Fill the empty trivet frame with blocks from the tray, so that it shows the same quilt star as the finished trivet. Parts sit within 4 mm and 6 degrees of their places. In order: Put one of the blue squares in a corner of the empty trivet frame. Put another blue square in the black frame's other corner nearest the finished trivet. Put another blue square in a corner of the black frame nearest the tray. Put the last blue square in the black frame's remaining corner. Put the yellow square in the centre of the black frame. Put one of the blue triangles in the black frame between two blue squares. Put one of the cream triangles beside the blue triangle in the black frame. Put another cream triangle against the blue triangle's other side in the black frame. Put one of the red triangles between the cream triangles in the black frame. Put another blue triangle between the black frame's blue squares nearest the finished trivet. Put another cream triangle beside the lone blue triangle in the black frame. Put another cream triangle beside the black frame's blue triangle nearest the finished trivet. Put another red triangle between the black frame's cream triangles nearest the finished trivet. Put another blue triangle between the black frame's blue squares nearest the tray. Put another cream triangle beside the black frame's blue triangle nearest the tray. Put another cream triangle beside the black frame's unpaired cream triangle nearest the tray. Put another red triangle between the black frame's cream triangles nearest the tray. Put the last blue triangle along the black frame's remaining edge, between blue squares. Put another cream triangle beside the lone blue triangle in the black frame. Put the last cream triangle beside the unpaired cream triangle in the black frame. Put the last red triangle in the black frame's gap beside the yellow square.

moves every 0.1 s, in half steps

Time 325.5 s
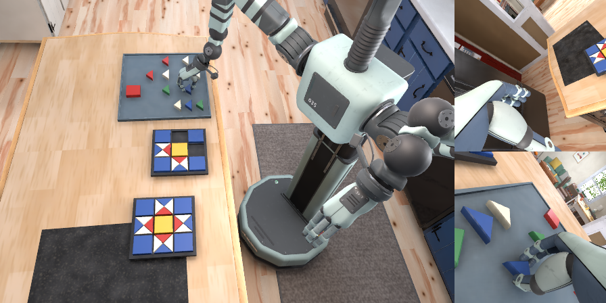C555 R478748499500600500402500483019t512522605i521553606m505555606r492534555e515632505 L558652315501600500583499556081t513510603i518411604m503411605r489410602e648615337

Rt501507498i499497498m500498498r500500499
Rt501511497i499497498m500497498r500500497
R506498500
R506494500t501509498i499495499
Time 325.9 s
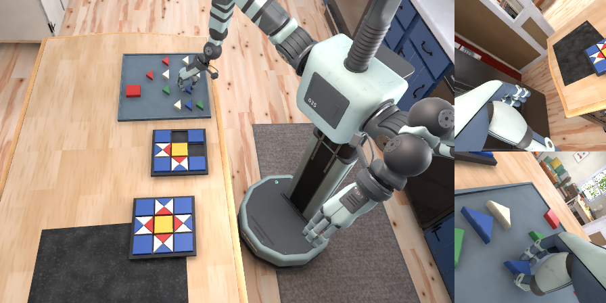C555 R478748499500600500402500483018t513524604i520553605m505555605r492534553e515632505 L558652315501600500583499556081t513510603i518411604m503411605r489410602e648615337

R506486500m500496499r500500498
R506478500r500500498
R506472498500498500500
R504472488500490500500r500500498
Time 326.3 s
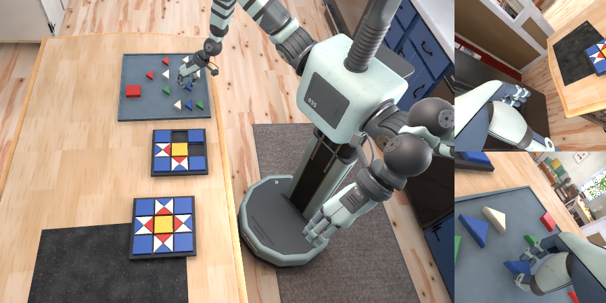C555 R478744499500600500402500482018t513524604i520553606m505555605r492534551e517628503 L558652315501600500583499556081t513510603i518411604m503411605r489410602e648615337

R503476478500482500500
R501484458500468500500
R500494438500454500500r500501498
R499500422500440500500e482516489
